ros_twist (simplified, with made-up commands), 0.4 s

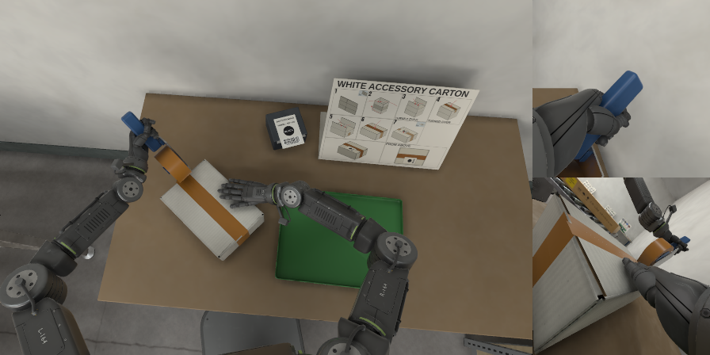R 510 -81 63, 16 31 -94, 27 90 35, 25, tips 47 87 63, 22 120 81, 4 129 85, -15 121 82, -33 104 70. L 715 126 271, 55 -82 20, -83 -49 28, 0, tips 29 -56 83, 18 -39 97, 4 -25 69, -8 -22 70, -18 -29 72. Base. Camera 237 -105 1066, 32 -5 -95, -17 -99 0

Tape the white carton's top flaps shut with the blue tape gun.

right_twist: {linear: {x: 0.000, y: 0.000, z: 0.000}, angular: {x: 0.00, y: 0.00, z: 0.00}}
right_gripper: {position: 0.009}
right_thumb: {thumb_x: 0.000, thumb_y: 0.000, thumb_z: 0.000}
right_index: {index_x: 0.000, index_y: 0.000, index_z: 0.000}
right_middle: {middle_x: 0.000, middle_y: 0.000, middle_z: 0.000}
right_ring: {ring_x: 0.000, ring_y: 0.000, ring_z: 0.000}
right_little: {little_x: 0.000, little_y: 0.000, little_z: 0.000}
left_twist: {linear: {x: 0.025, y: 0.018, z: 0.007}, angular: {x: 0.00, y: 0.00, z: 0.00}}
left_gripper: {position: 0.000}
left_thumb: {thumb_x: 0.000, thumb_y: 0.000, thumb_z: 0.000}
left_index: {index_x: 0.000, index_y: 0.000, index_z: 0.000}
left_middle: {middle_x: 0.000, middle_y: 0.000, middle_z: 0.000}
left_ring: {ring_x: 0.000, ring_y: 0.000, ring_z: 0.000}
left_little: {little_x: 0.000, little_y: 0.000, little_z: 0.000}
cmd_vel: {linear: {x: 0.000, y: 0.000}, angular: {z: 0.000}}
